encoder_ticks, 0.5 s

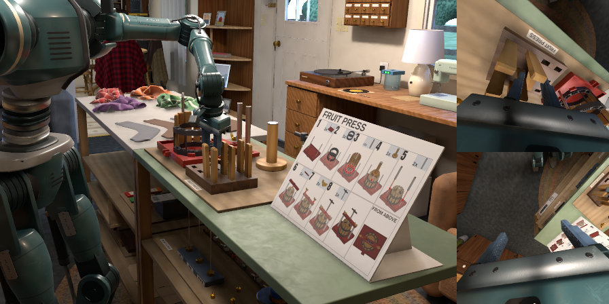R joints -23 135 51 99 -46 99 -138, 382 -250 520, 0 0 -100, 0 100 0, 110. L joints 88 42 -115 105 -101 80 -56, 414 239 118, -6 25 -97, -85 50 18, 34. Torso joints 487. Base. Camera 797 -1127 519, -23 93 -28, 97 24 1
1783,3587,2633,3178,1523,3170,478,110,3055,2527,740,3238,894,2959,1412,34,487,0,0,2048

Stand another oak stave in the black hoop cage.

1783,3587,2633,3178,1523,3170,478,110,3038,2515,731,3215,891,2955,1395,34,487,0,0,2048
